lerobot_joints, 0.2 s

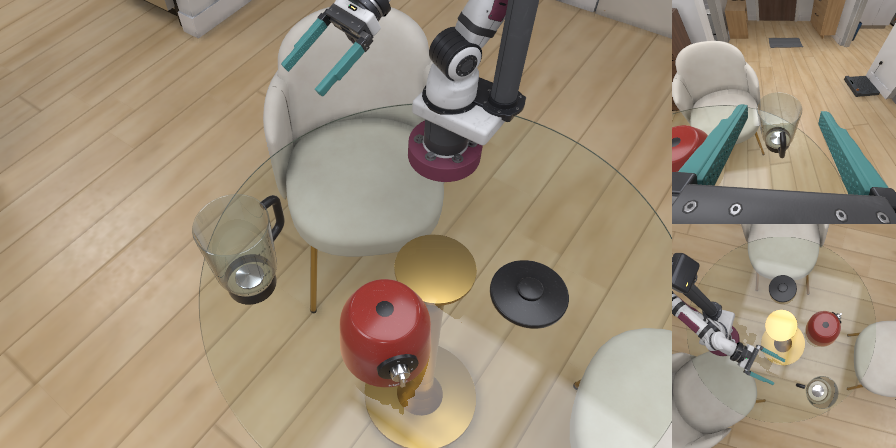R joints 27 -38 140 42 23 123, 323 -97 415, 89 -17 -42, -20 -98 -2, 80. Camera 864 451 1030, -43 -41 -80, -62 78 -7
{"j1.pos": 27.1, "j2.pos": -37.9, "j3.pos": 139.8, "j4.pos": 41.7, "j5.pos": 23.0, "j6.pos": 122.9, "grip.pos": 100}

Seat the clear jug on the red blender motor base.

{"j1.pos": 27.0, "j2.pos": -27.7, "j3.pos": 135.5, "j4.pos": 50.4, "j5.pos": 21.6, "j6.pos": 113.2, "grip.pos": 100}
